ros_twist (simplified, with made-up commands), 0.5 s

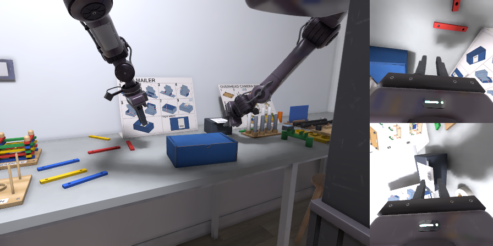R 655 -160 86, 86 -8 -50, -49 5 -87, 30. L 575 258 126, 21 -31 -93, 97 15 17, 24. Base. Camera -305 394 302, 92 -33 -21, -33 -94 1

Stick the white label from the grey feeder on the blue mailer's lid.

right_twist: {linear: {x: 0.019, y: 0.000, z: -0.011}, angular: {x: 0.00, y: 0.00, z: 0.00}}
right_gripper: {position: 0.030}
left_twist: {linear: {x: 0.000, y: 0.000, z: 0.000}, angular: {x: 0.00, y: 0.00, z: 0.00}}
left_gripper: {position: 0.024}
cmd_vel: {linear: {x: 0.000, y: 0.000}, angular: {z: 0.000}}
